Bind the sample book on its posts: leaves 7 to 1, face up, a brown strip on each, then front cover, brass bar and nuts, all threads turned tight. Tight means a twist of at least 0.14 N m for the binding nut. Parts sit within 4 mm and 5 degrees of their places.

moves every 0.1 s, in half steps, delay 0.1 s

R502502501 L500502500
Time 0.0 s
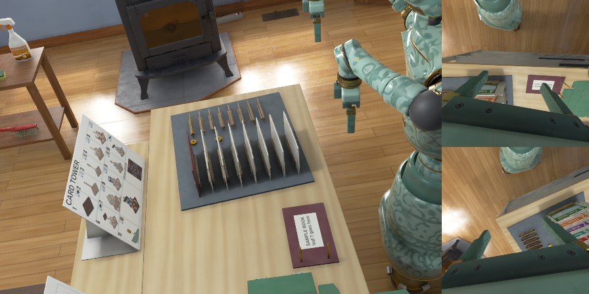C543 R546731627501600500489500401110e586692686 L554748527500600500489500401110e587693463

R501502498
R502502496497500501500
R502504492496502500500
R505504487492502498500e502498501
R506506479487502498500e505496503
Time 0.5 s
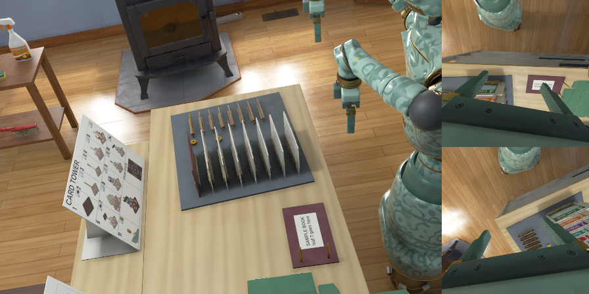C543 R546731626501600498489498401110e586693686 L554748527500600500489500401110e587693463

R510506471485504499500e506498505
R511504465481506497500e504500505
R512502459477510497500e505502507
R516500452471512494500e507502508
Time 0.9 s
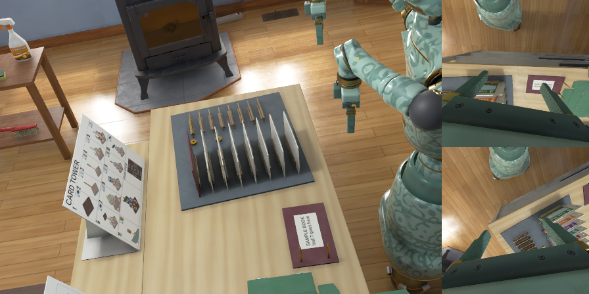C543 R548732620502599487486487402110e587692686 L554748527500600500489500401110e587692463

R519496445466514492500e509500509
R522490439463518488500e508502511
R525484434459524484500e506504510
R525476430455528477500e506506510
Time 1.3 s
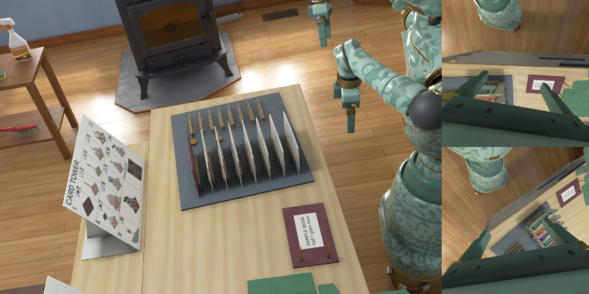C543 R552730606506591460470463412110e589693689 L554748527500600500489500401110e587692463

R524464427453532474500e510504512
R519454427449536467500e510504512
R516442429447540459500e509506513
R506432436443546453500e511508517
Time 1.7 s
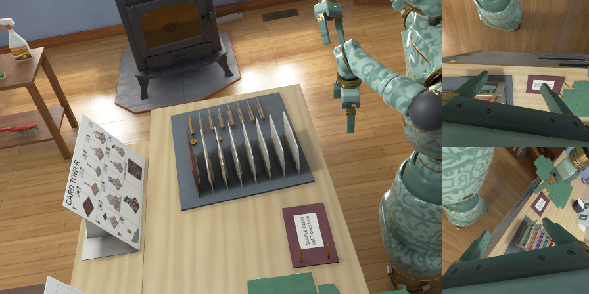C543 R557721590510569428440447441110e591693691 L554748527500600500489500401110e587693463

R494428445444550447500e512506515
R481424459444552438500e511508514
R466424474443554431500e511508514
R452432489443556426500e511508514
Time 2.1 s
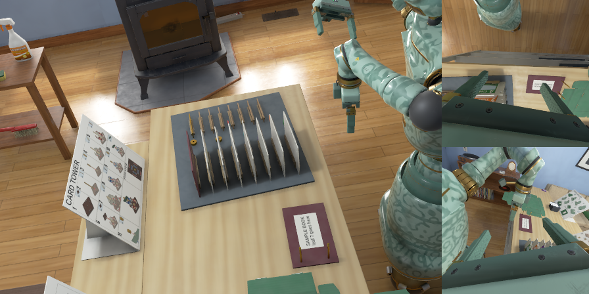C543 R555707580501537407409461484110e592694693 L554748527500600500489500401110e587693463

R438444507445558423500
R426462525447560419500
R420484542449562416500
R419506557450564414500
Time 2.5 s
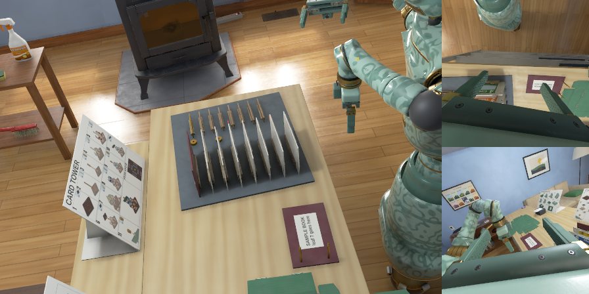C543 R540694582465504407412532535110e596695697 L554748527500600500489500401110e587693463

R423530571450564414500e514508516
R435554579451564415500e509512513
R451572587456566415500e512508513
R470586590460566416500e513502509
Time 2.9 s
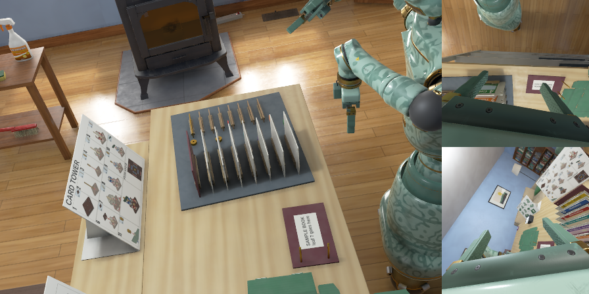C543 R524702598427510432474587541110e598697700 L554748527500600500489500401110e587693463

R490594589465566424500e512502508
R510600586469564428500e512502508
R528598582474562433500e511500505
R543592578480560438500e511500505
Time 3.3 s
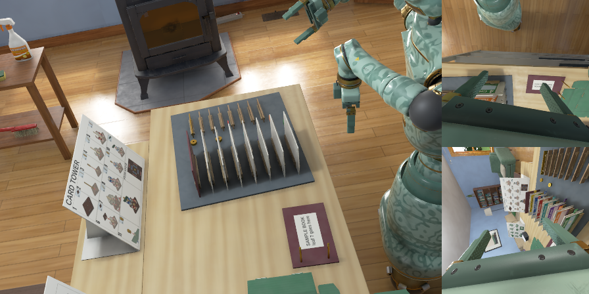C543 R522720615417539461535592517110e601698701 L554748527500600500489500401110e587693463

R555584573486556444500e508500502
R562576568491554448500e509498505
R567566561494550454500e508498502
R569556553499544459500e507500504
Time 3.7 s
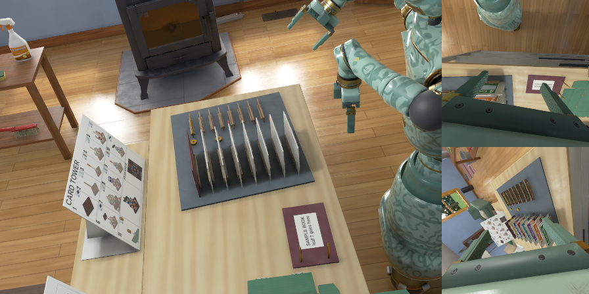C543 R533739631429570488571569482110e603699703 L554748527500600500489500401110e587693463

R568548548503540463500e504500502
R563538543505536469500e504498502
R559528539505530473500e506498501
R553522534507526477500e503500504
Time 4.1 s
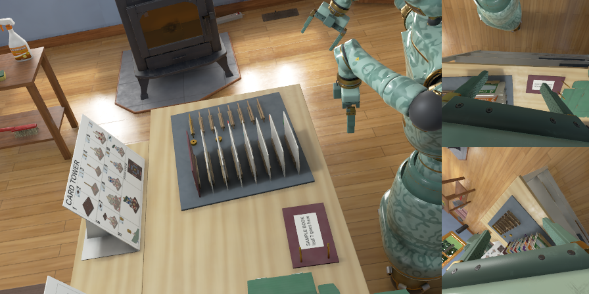C543 R548749642450586507577548459110e605700704 L554748527500600500489500401110e587693463

R545518527507520481500e502500501
R537514521505516485500e503498499
R529510517505514489500e502498501
R522506514505510491500e500498500
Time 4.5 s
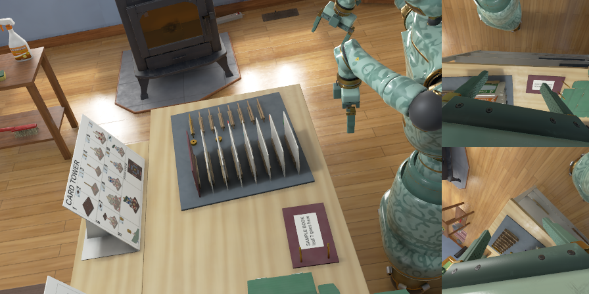C543 R558753648465592518576539449110e606700705 L554748527500600500489500401110e587693463

R512504506
R505502503
R502502501
hold
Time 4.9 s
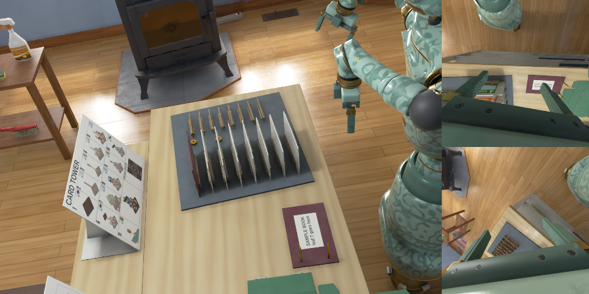C543 R561753650469593522575538446110e606700705 L554748527500600500489500401110e587692463

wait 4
R503504499
hold
R500502500
hold
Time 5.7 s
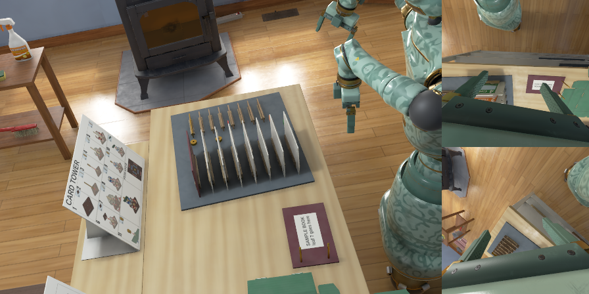C543 R561753650469593522575538446110e606700705 L554748527500600500489500401110e587692463

hold
L500500509501500503500
L495500518504500506500e491504504
L487496538510498512500e478512507
L479494559514498516500e467514512
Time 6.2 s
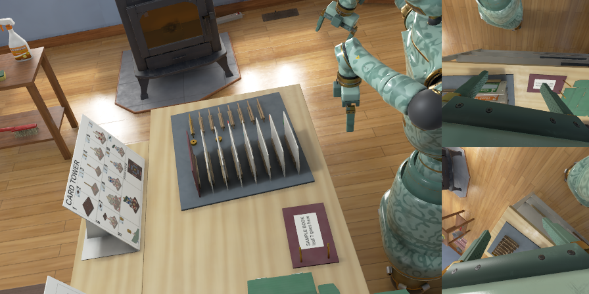C543 R561754650469593522576538446110e606700705 L553747531497600502489501401110e585693464

L473490580520500522500e463506524
L464484596525504526500
L461478608528506528500
L460474614532508525500
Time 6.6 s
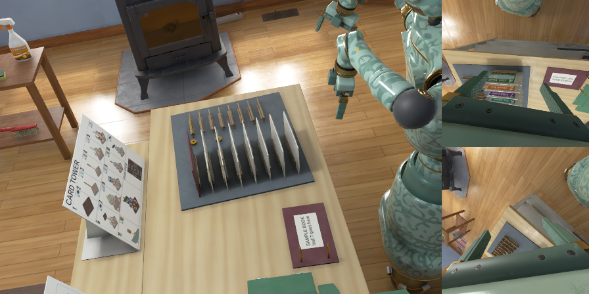C543 R561753650469593522575538446110e606700705 L546744549480596517487515402110e576693471

L458468618537512521500
L456462617542518519500
L455456614548524516500
L458452609556528513500
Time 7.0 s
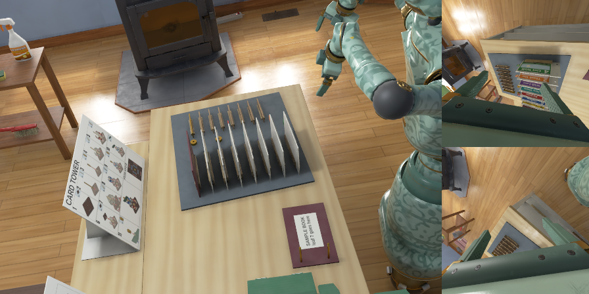C543 R561753650469593522575538446110e606700705 L538738572470586541476535410110e569694478

L458450600562532511500
L460446587567534509500
L461446572570532509500
L465448556571530510500
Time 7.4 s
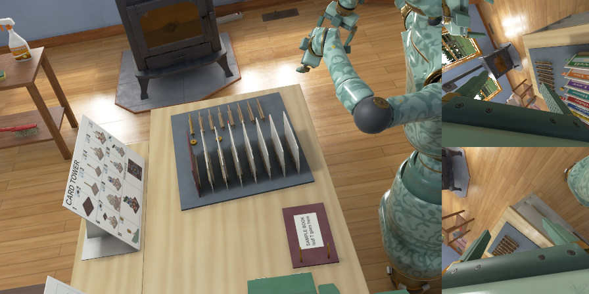C543 R561753650469593522575538446110e606701705 L529726594480557580454566441110e559710482

L468456537571526514500
L469464522570520518500
L472474506564514524500
L479484492558506532460
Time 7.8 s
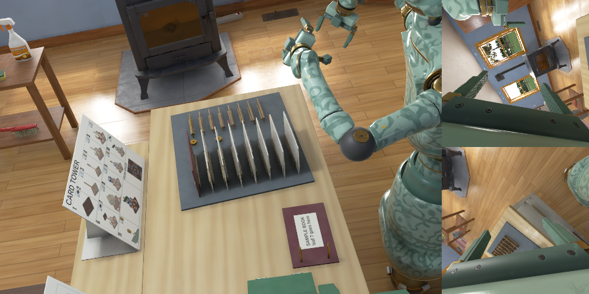C543 R561753650469593522575538446110e606701705 L522716603495508600440579490110e552739487

L485498481552498540460
L489510472545492548460
L492520467536488557464e543608560
L497526467528484564500e542584558
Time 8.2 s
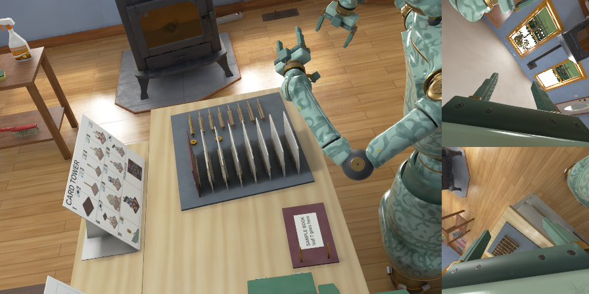C543 R561753650469593521576538446110e606701705 L518715600500470595419556518070e557770500

L501530471525482569500e538568558
L504536475523484570500
L506536479517486567500
L506532483509488561500
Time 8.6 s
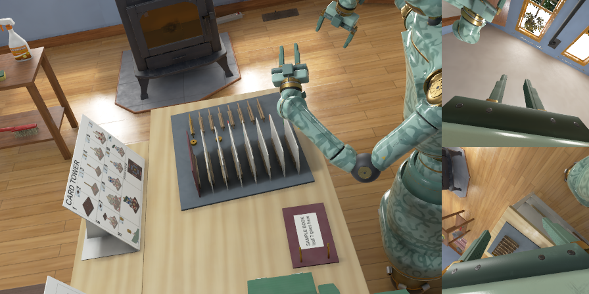C543 R561754650469593521576538446110e606701705 L518723592511453588401500512035e566786514

L506524488505492547500
L506518492503496533500
L504512497500498518500
hold
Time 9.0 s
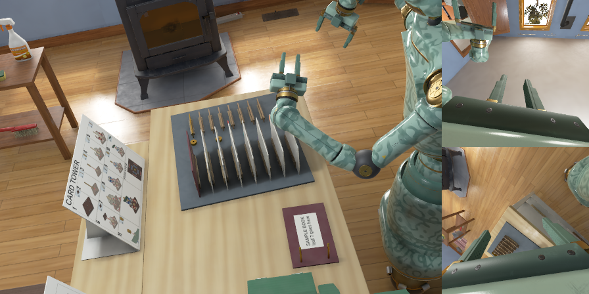C543 R561753650469593522575538446110e606700705 L519727590520455587405469506035e566787517

hold
L503500499500500500500
hold
hold
L500502500e502502510
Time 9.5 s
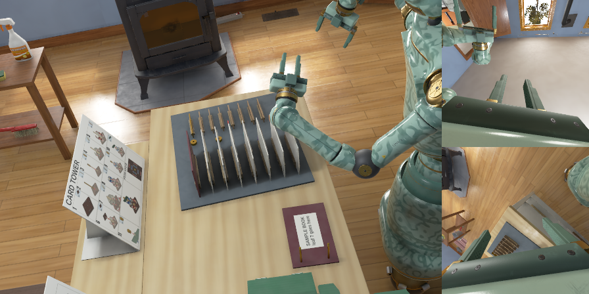C543 R561753650469593522576538446110e606700705 L519727590521456587406467506035e566786517

Le503504517
hold
hold
hold
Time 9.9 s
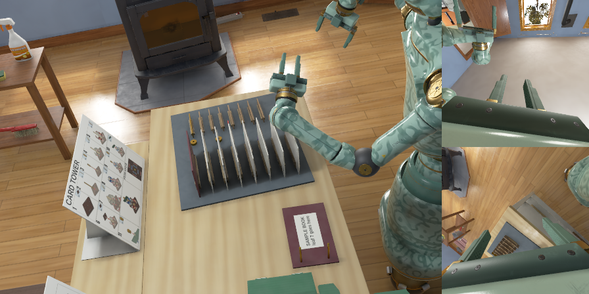C543 R561753650469593522576538446110e606701705 L519727590521456587406467506035e566787519

B500500502
B502500508
B505501519
B508502530
B510502541
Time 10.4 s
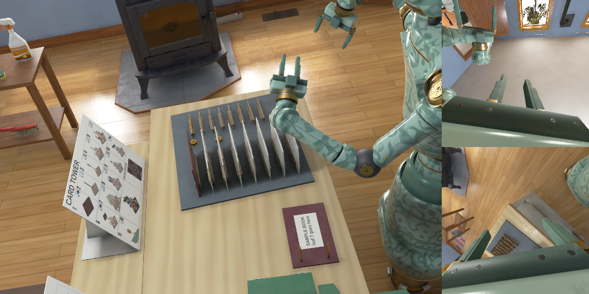C543 R558753648468593520577538448110e602701704 L518727587519456588406467503035e567787516

R501502498 B512503550
B515503558
B516504565
B517504571
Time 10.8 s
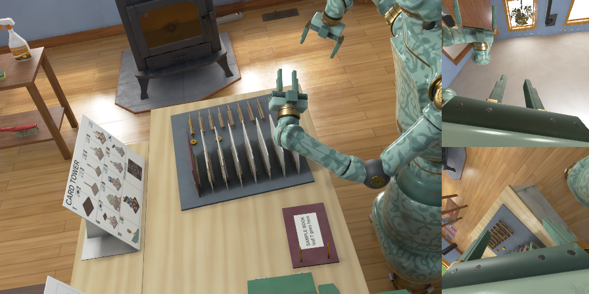C543 R543753632466593516584538460110e578701694 L513727566505456589406467489035e571787503

B519505575
B519505577
B519505576
B519504575
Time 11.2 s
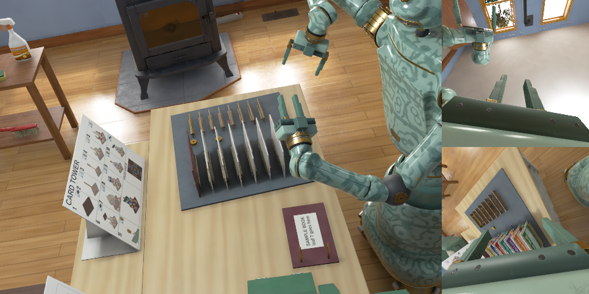C543 R525754604463593508591537480110e545700673 L511727533485456588411467468035e582787486

B518504571
B516504567
B515504561
B513503553
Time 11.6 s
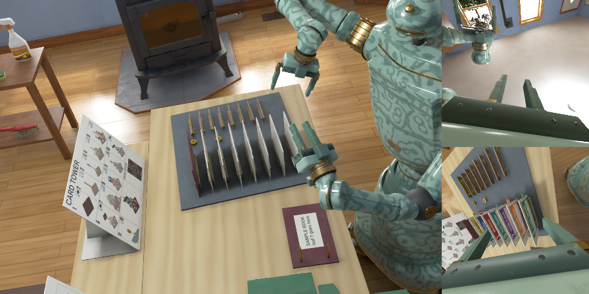C543 R515754574463593499593537501110e519700645 L516727501466456583420467449035e596787471

B511503545
B508502534
B506501523
B503500512
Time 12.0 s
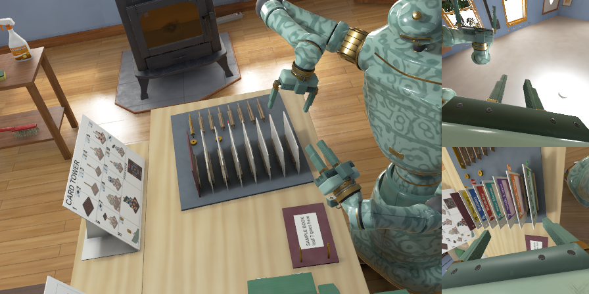C543 R512754554463593494592537514110e506700625 L523727482454456577428467439035e607787463

hold
hold
hold
hold
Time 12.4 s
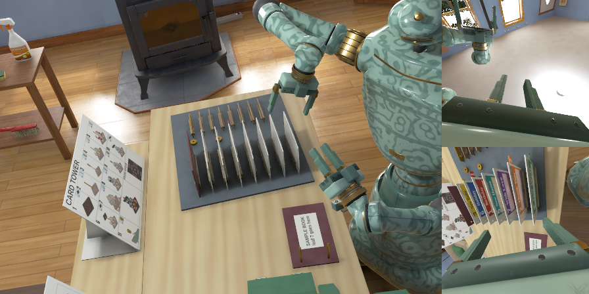C543 R511753552463593493591538516110e504700622 L525727480453456576430467437035e608787463

hold
hold
R490510502500500496460
R477522502501500489460
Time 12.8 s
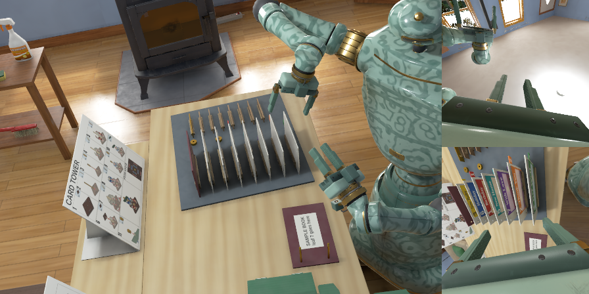C543 R511754551463593493591537516110e504701622 L525727479453456576430467437035e608787463

R459540501504502479460
R443554502506502471460
R431562503507502465460
R430562505507502465500
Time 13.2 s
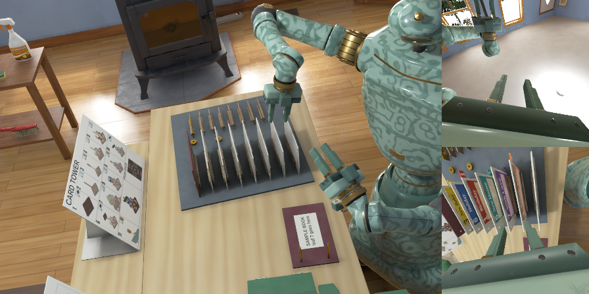C543 R501763551481598497597519516028e501709625 L525727479453456576430467437035e608787463

R445550503505500473500
R463534501502500483500
R481518502502500492500
hold
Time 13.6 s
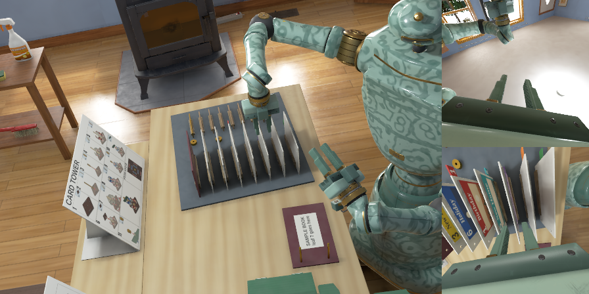C543 R490772552500600500599500515028e499717624 L525727479453456576430467437035e608787463

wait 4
L502502501
hold
hold
R500514504 L502502501
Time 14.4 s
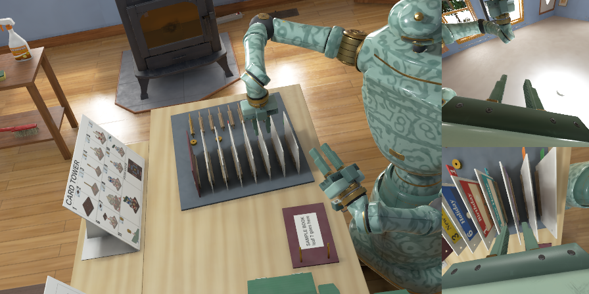C543 R490772552500600500599500516028e499717624 L525727479453456576430467437035e608787463

R499528511
R498548517
R498562521
R499562524
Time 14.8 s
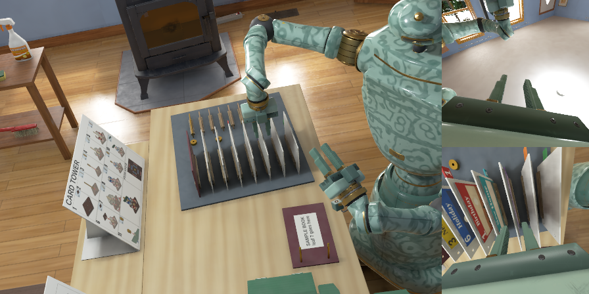C543 R489778554500600500599500516028e499720626 L525727479453456576430467437035e609787463

R498554521
R500536513
R501520507
hold
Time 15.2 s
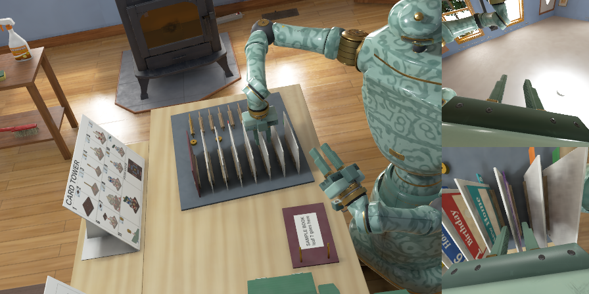C543 R489790558500600500599500516028e500726629 L525727480453456576430467437035e609787463

R499502502
R499502502500500500472
hold
hold
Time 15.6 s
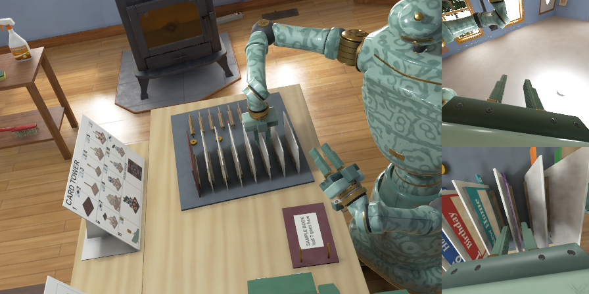C543 R488791558500600500599500516010e500726630 L525727479453456576430467437035e609787463

hold
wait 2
R503490499 L498500513500502500500
R503476499 L495498522
R502454501 L497498519500502500500
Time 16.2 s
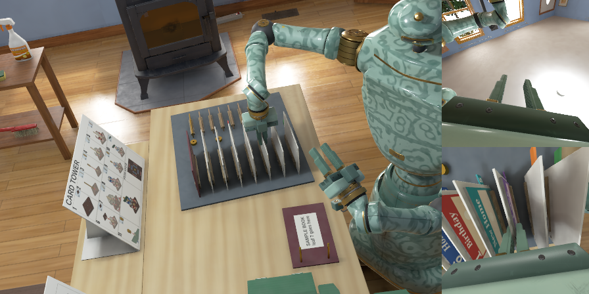C543 R488790558500600500599500515006e500726630 L524727480453456577429467438035e608787463

R502434501 L500500509
R503416499
R501408498 L502502501
R500406496497500501500e508456497
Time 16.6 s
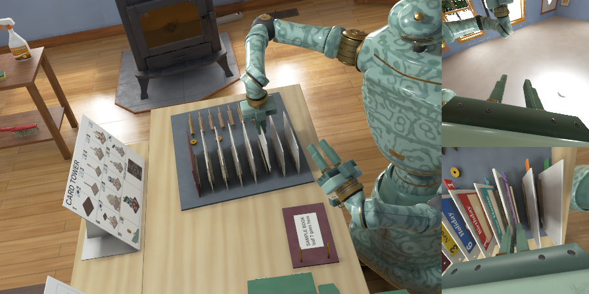C543 R489773558500600500599500516006e501719630 L524727483454456577429467438035e607787464

R505410489496498500500
R513416471487490498500
R520426452479484498500
R527430433469478500500
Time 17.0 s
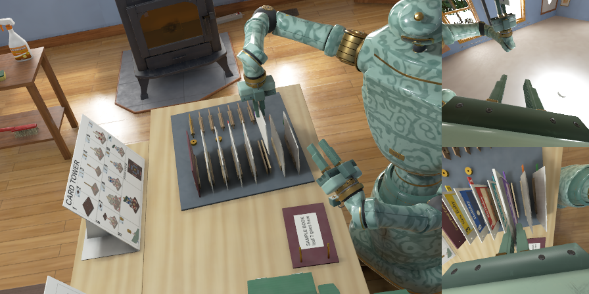C543 R490755555501600495598500519006e502713629 L524727483454456577429467438035e607787464

R535432419461472498500
R539432414459470497500
R540432413459470497500
R538430412456470498500
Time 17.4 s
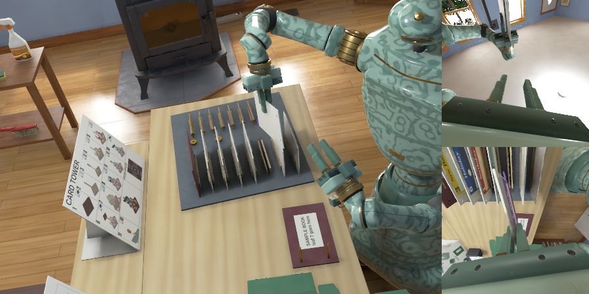C543 R498738536507594466591508540006e500710623 L524727483454456577429467438035e607787464

R539432414456470498500
R539430414457470496500e490496461
R541430415459470497500e491496457
R536436424461474498500e490504459
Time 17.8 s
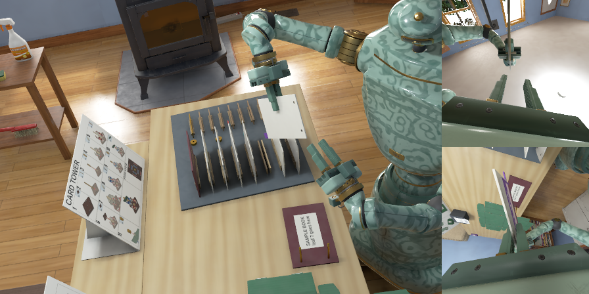C543 R506724519518581444582519554006e499709617 L524727483454456577429467438035e607787464

R530446437465478498500e491506464
R523462455476484499500
R514478473485492499500
R506490488
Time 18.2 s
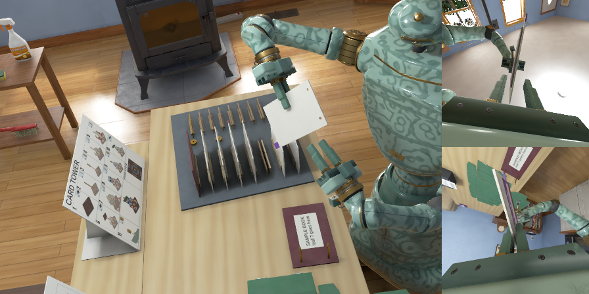C543 R513712506530566431572531561006e497710609 L524727483454456577429467438035e607787464

hold
hold
hold
L495496511
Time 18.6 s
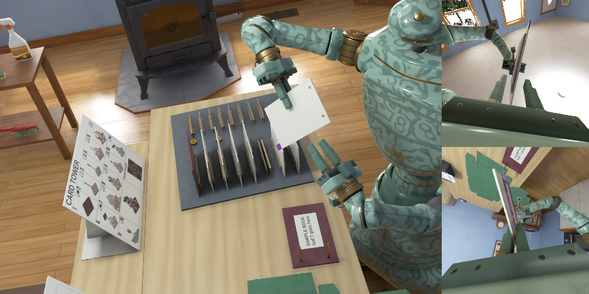C543 R513710504531563429572533561006e497710608 L524727483454456577429467438035e607787464

L486488522499500502500
L475478536
L467470546499502502500
L471472548
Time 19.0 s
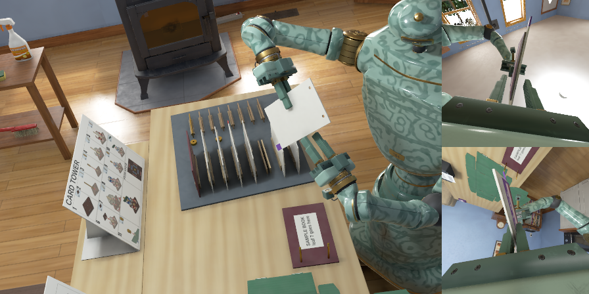C543 R513710504531563429572533561006e497710608 L520723489455456577429466439035e604786466

L476478542
L487486525
L496494512
L500500504
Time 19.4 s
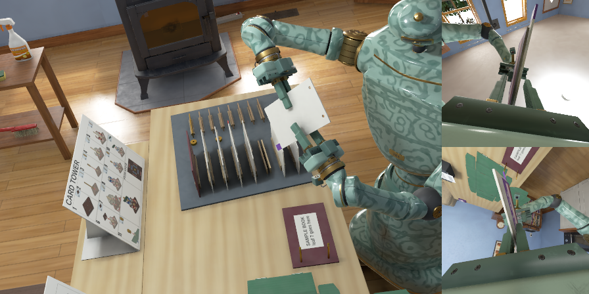C543 R513710504531563429572533561006e497710608 L515719496455456578428466439035e598783469

hold
hold
L502500501500500500464
hold
hold
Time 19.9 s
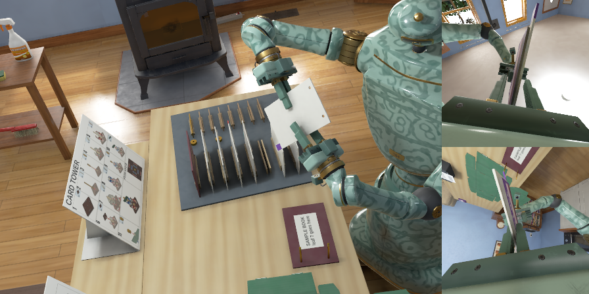C543 R513710504531563429572533561006e497710608 L515718497455456578428466439006e598783469

hold
hold
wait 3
R502502501500500500518
hold
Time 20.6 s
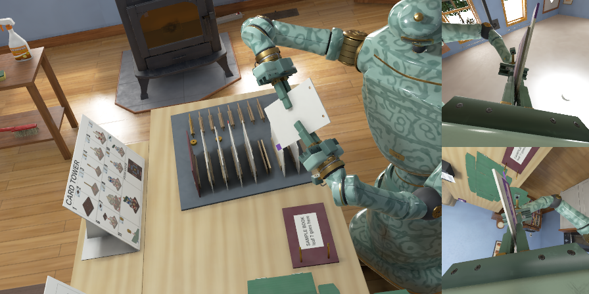C543 R513710504531563429572533561023e497710608 L515718497455456578428466439006e598783469

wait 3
R502500501
R499496506
R494486517
R487476534
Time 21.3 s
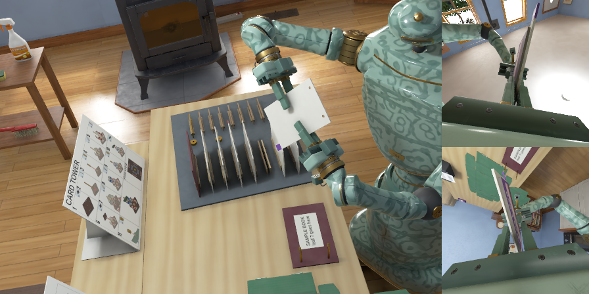C543 R513710504531563429572533561024e497710608 L515719496455456578428466439006e598783469

R482466549
R478480561504504500500 L501504503502498496500
R477512567513508500500 L502510501505498491500
R473540576520512501500 L503520499511496483500
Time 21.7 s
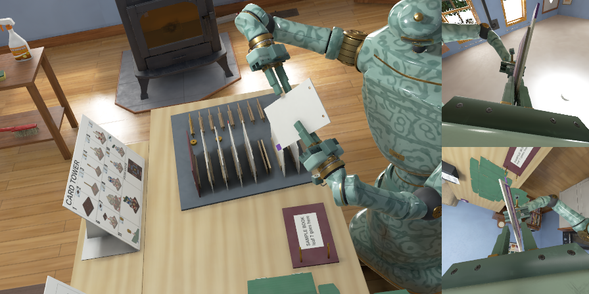C543 R509704514530564429573532560024e498709614 L515719497454456577428467439006e598783469

R470560586526516502500 L505532498516494472500
R470570595529520501500e519514564 L505540498523492464500
R471574597530520502500e523518565 L505544498525490459500
R470574599530520502500e524520559 L507548499526488457500
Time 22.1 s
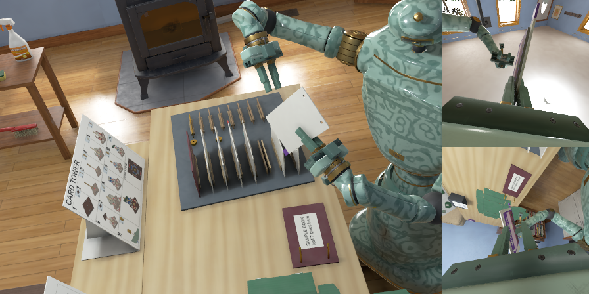C543 R502716533521576439580523556024e501713628 L515725496442457569427489433006e606789469

R469572596531520500500 L506552496526486457500
R468572598531520500500 L506552496528486458500
R470572599530518502500 L506550496531484462500
R470572599530520502500 L507550495532484464500
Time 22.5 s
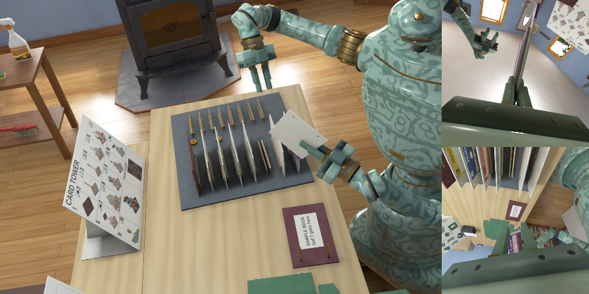C543 R495731554513588454587512547024e507719640 L517736495423467554437527427006e619794464

R468574598530520502500 L508552493535486466500
R468574598530520502500 L507554490540486469500
R470574599530520502500 L506554488544488471500
R470572599528518503500 L506554488545490474500e516542587
